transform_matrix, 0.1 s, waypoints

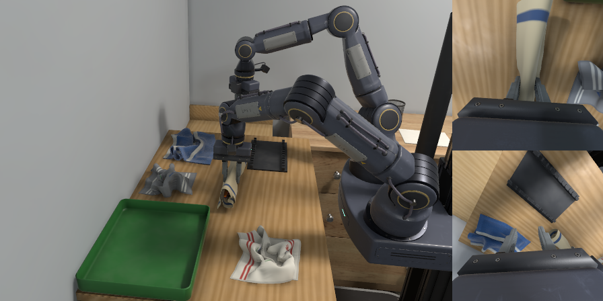R 517 -245 171, 0 0 -100, -70 72 0, 44. L 525 8 46, 0 0 -100, 100 -1 0, 28. Base. Camera 418 1105 706, 10 -88 -46, -99 -13 2
right matrix: -0.716 -0.699 0.000 0.517 -0.699 0.716 0.002 -0.245 -0.002 0.001 -1.000 0.171; gripper: 0.044
left matrix: 0.014 1.000 0.002 0.525 1.000 -0.014 0.005 0.008 0.005 0.002 -1.000 0.046; gripper: 0.028
base: 0.000 0.000 0.000

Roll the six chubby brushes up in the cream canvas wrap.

right matrix: -0.705 -0.709 0.000 0.519 -0.709 0.705 0.001 -0.247 -0.001 0.001 -1.000 0.171; gripper: 0.036
left matrix: 0.014 1.000 0.004 0.525 1.000 -0.014 0.003 0.011 0.003 0.004 -1.000 0.065; gripper: 0.024
